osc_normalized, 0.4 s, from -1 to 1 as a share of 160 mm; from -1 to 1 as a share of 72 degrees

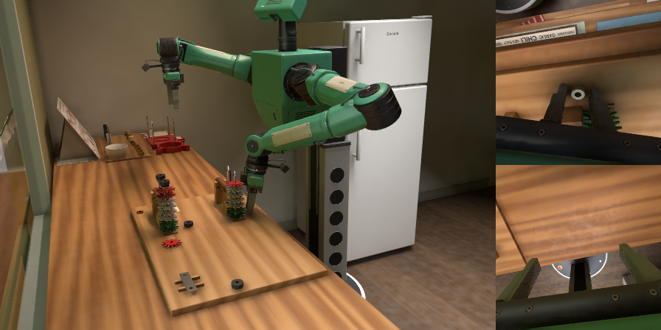R 493 -86 310, 0 0 -100, 0 -100 0, 110. L 358 380 33, 19 -5 -98, 28 96 0, 31. Base. Camera 768 1620 580, -30 -91 -30, -94 32 -4

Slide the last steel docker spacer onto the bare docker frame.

[0.000, 0.000, 0.000, 0.000, 0.000, 0.000, -1.00, 0.000, -0.001, -0.006, 0.000, 0.000, 0.000, 1.00, 0.000, 0.000, 0.000]
